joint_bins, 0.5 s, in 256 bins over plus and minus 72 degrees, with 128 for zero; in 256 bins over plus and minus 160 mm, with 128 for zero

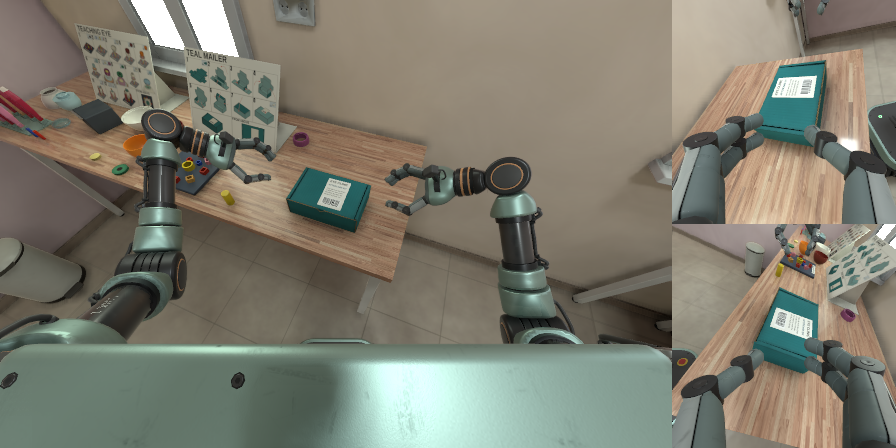R joints 12 25 117 74 -86 23, 501 -144 183, 31 77 -55, 93 -11 36, 44, tips 0 -31 145, 12 30 146, -12 30 147. L joints 36 21 80 77 -101 -1, 594 192 183, 13 -82 -56, -93 10 -36, 44, tips 0 31 146, 12 -30 147, -12 -30 146. Torso joints 625. Base. Head 0 57. Camera 123 0 623, 54 0 -84, 0 -100 0

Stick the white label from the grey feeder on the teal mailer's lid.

done
